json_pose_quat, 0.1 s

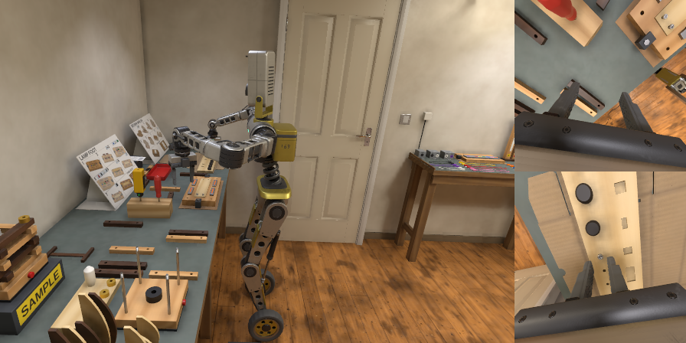R 317 -555 64, 0 0 -100, 100 -7 0, 24. L 410 271 201, 0 0 -100, -90 -43 0, 66. Base. Camera 228 1566 742, -10 -93 -35, -99 9 5
{"right": {"position": [0.317, -0.555, 0.064], "rotation": [0.001, -0.730, -0.683, -0.001], "gripper": 0.024}, "left": {"position": [0.410, 0.271, 0.201], "rotation": [0.000, -0.847, 0.532, -0.001], "gripper": 0.066}, "base": [0.000, 0.000, 0.000]}

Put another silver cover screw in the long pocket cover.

{"right": {"position": [0.318, -0.554, 0.059]}}
